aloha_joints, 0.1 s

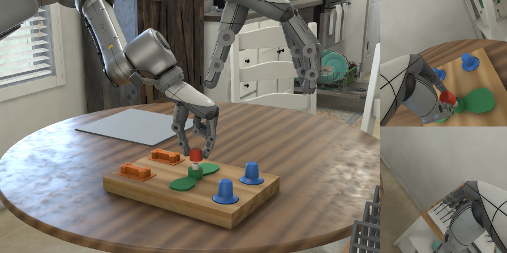R joints 84 93 -56 105 -102 91 -119, 562 -412 329, -1 0 -100, 87 -50 -1, 104, tips 9 -10 133, 25 112 135, 7 113 135, -11 113 131. L joints 99 42 -106 113 50 -40 78, 625 -38 95, -1 0 -100, -78 62 0, 12, tips 15 -30 134, 16 -69 135, 7 -49 67, -12 -46 60. Torso joints 602. Base. Camera 242 -993 470, 34 89 -30, 93 -36 -1
[1.727, 0.727, -1.854, 1.968, 0.876, -0.700, 1.357, 0.12, 0.015, -0.030, 0.134, 0.016, -0.069, 0.135, 0.007, -0.049, 0.067, -0.012, -0.046, 0.060, 1.466, 1.625, -0.985, 1.836, -1.772, 1.583, -2.081, 1.00, 0.009, -0.010, 0.133, 0.025, 0.112, 0.135, 0.007, 0.113, 0.135, -0.011, 0.113, 0.131, 0.602, 0.000, 0.000, 0.000]

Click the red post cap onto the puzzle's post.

[1.722, 0.728, -1.854, 1.969, 0.869, -0.701, 1.359, 0.00, 0.015, -0.048, 0.128, 0.019, -0.051, 0.130, 0.007, -0.048, 0.068, -0.012, -0.046, 0.061, 1.466, 1.625, -0.985, 1.836, -1.772, 1.583, -2.081, 1.00, 0.009, -0.010, 0.133, 0.025, 0.112, 0.135, 0.007, 0.113, 0.135, -0.011, 0.113, 0.131, 0.602, 0.000, 0.000, 0.000]
